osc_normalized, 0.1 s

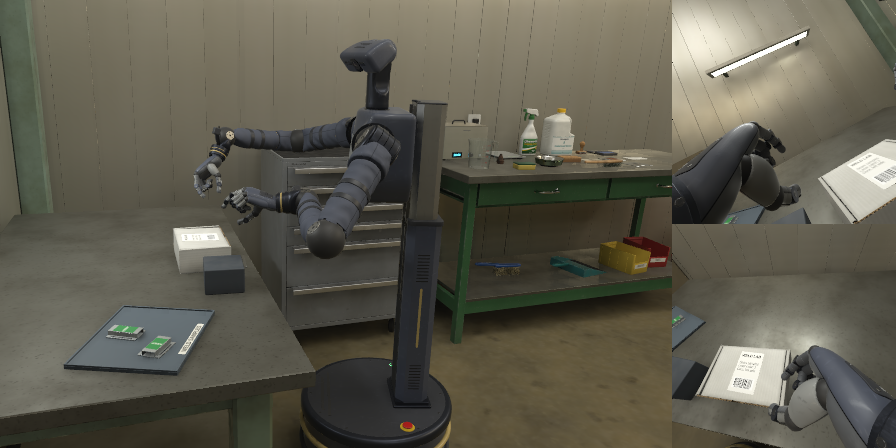R 589 -145 195, -34 56 -75, 94 15 -31, 24, tips 15 20 125, 15 74 125, 6 44 74, -10 40 66, -21 39 59. L 475 133 197, 76 -10 -64, -65 -13 -75, 33, tips 15 -14 124, 15 -80 125, 7 -43 74, -10 -40 66, -21 -39 59. Base. Camera 248 1751 632, -5 -96 -27, -100 4 3

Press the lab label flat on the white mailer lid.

done
